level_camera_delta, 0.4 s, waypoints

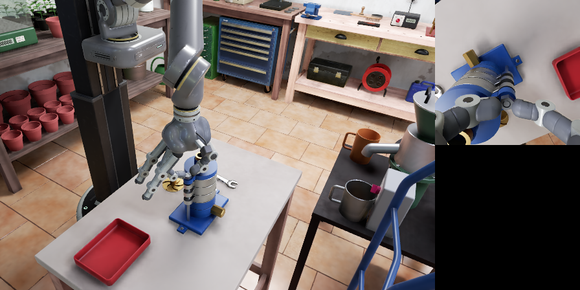R -51 530 609, 0 100 0, -88 0 -47, 11, tips 0 -19 157, 30 115 165, 0 15 159, -30 115 164. Camera 713, 3 58 82, 100 -5 0

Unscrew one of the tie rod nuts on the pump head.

R500501500500499500505t500497500i500500500m500501500r500501500
